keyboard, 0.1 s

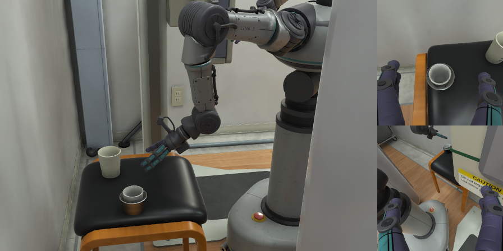R 207 299 1301, -42 50 -76, -83 13 54, 83, tips 0 -50 96, 8 49 97, -8 49 97. L -94 480 828, -81 58 -8, -3 10 99, 83, tips 0 50 96, 8 -49 97, -8 -50 97. Camera 1098, 0 43 90, 100 -1 0

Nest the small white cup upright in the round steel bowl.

esc
